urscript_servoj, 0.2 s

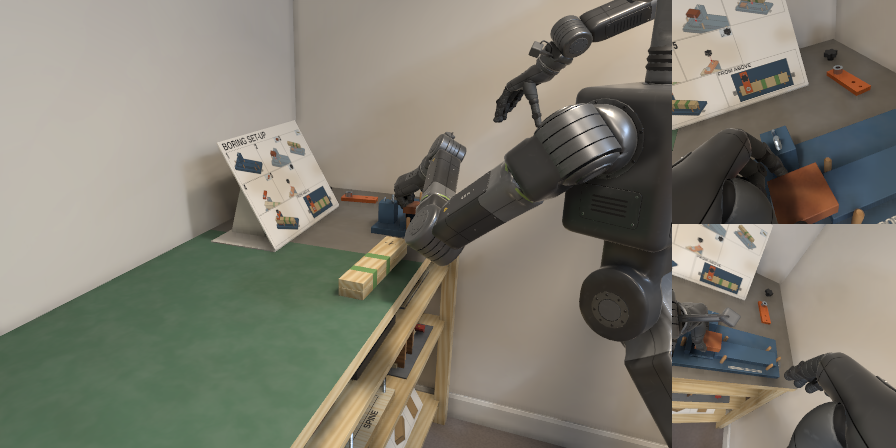R joints -12 145 32 127 101 -47 71, 397 -182 310, 0 0 -100, 100 0 0, 96, tips 15 -12 123, 21 106 124, 4 106 125, -13 107 122, -28 104 102. L joints 49 5 -48 87 7 -85 86, 583 -17 74, 20 -38 -90, -87 -50 1, 29, tips 16 -16 124, 16 -75 125, 6 -45 63, -10 -43 56, -22 -41 51. Torso joints 319. Base. Camera -404 987 498, 76 -57 -32, -60 -80 0
servoj([-0.2102, 2.5357, 0.5621, 2.2163, 1.7672, -0.8204, 1.2410]) # right
rq_move(0) # right
set_thumb([0.015, -0.012, 0.123]) # right
set_index([0.021, 0.106, 0.124]) # right
set_middle([0.004, 0.106, 0.125]) # right
set_ring([-0.013, 0.107, 0.122]) # right
set_little([-0.028, 0.104, 0.102]) # right
servoj([0.8493, 0.0890, -0.8394, 1.5124, 0.1151, -1.4922, 1.5052]) # left
rq_move(178) # left
set_thumb([0.016, -0.016, 0.124]) # left
set_index([0.016, -0.075, 0.125]) # left
set_middle([0.006, -0.045, 0.063]) # left
set_ring([-0.010, -0.043, 0.056]) # left
set_little([-0.022, -0.041, 0.051]) # left
set_torso([0.319])
set_base([0.000, 0.000, 0.0000])

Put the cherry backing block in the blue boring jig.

servoj([0.8371, 0.0906, -0.8420, 1.5104, 0.1067, -1.4782, 1.5096]) # left
rq_move(219) # left
set_thumb([0.018, -0.038, 0.120]) # left
set_index([0.017, -0.052, 0.119]) # left
set_ring([-0.010, -0.043, 0.055]) # left
set_little([-0.021, -0.041, 0.051]) # left
set_base([0.000, 0.000, -0.0004])
